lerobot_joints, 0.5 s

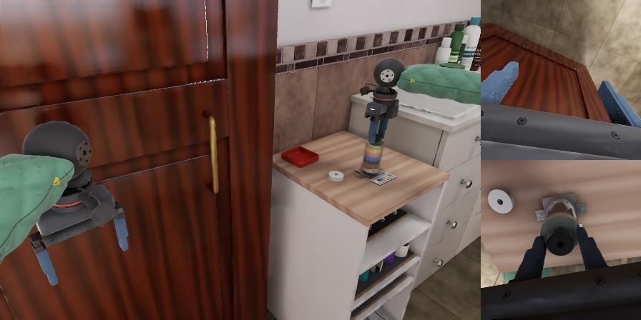R joints 127 71 -119 95 -78 95 23, 730 -600 137, 0 1 -100, -4 -100 -1, 43. L joints 112 55 -97 103 -76 97 -131, 751 313 171, 0 0 -100, 0 100 0, 110. Torso joints 442. Base. Camera 244 397 596, 67 -57 -47, -65 -76 -1
{"right_j1.pos": 126.8, "right_j2.pos": 71.4, "right_j3.pos": -118.9, "right_j4.pos": 94.9, "right_j5.pos": -78.4, "right_j6.pos": 94.8, "right_j7.pos": 23.4, "right_grip.pos": 39, "left_j1.pos": 111.5, "left_j2.pos": 54.7, "left_j3.pos": -97.0, "left_j4.pos": 103.5, "left_j5.pos": -75.8, "left_j6.pos": 97.2, "left_j7.pos": -131.1, "left_grip.pos": 100, "t1.pos": 442.5, "forward.pos": 0.0, "left.pos": 0.0, "turn_left.pos": 0.0}

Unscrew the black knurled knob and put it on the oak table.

{"right_j1.pos": 127.8, "right_j2.pos": 71.1, "right_j3.pos": -120.2, "right_j4.pos": 94.8, "right_j5.pos": -77.9, "right_j6.pos": 94.5, "right_j7.pos": 86.5, "right_grip.pos": 39, "left_j1.pos": 111.5, "left_j2.pos": 54.7, "left_j3.pos": -97.0, "left_j4.pos": 103.5, "left_j5.pos": -75.8, "left_j6.pos": 97.2, "left_j7.pos": -131.1, "left_grip.pos": 100, "t1.pos": 442.4, "forward.pos": 0.0, "left.pos": -0.1, "turn_left.pos": 0.0}
